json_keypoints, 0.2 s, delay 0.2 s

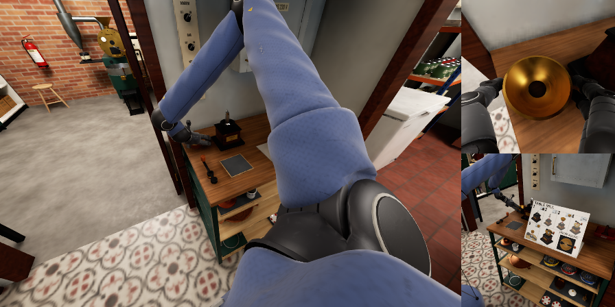R 778 -466 36, 48 -55 -68, -75 -66 0, 127, tips 0 -75 177, 15 74 178, -15 74 178. Base. Head -46 40. Camera 115 -67 576, 53 -55 -65, -72 -70 0
{"arm": {"points": [719.7, -400.2, 117.6, 832.9, -417.6, 35.8, 722.9, -515.1, 36.3], "thumb": [0.0, -75.4, 176.9], "index": [15.2, 73.8, 178.4], "middle": [-15.2, 74.4, 178.1]}, "base": [0.0, 0.0, 0.000], "head": [-0.802, 0.697]}

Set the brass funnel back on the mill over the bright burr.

{"arm": {"points": [719.7, -400.3, 117.7, 822.3, -427.0, 36.0, 733.4, -505.7, 36.4], "thumb": [0.0, -64.4, 176.8], "index": [15.2, 55.7, 178.3], "middle": [-15.2, 54.5, 178.0]}, "base": [-0.1, -0.1, 0.000]}
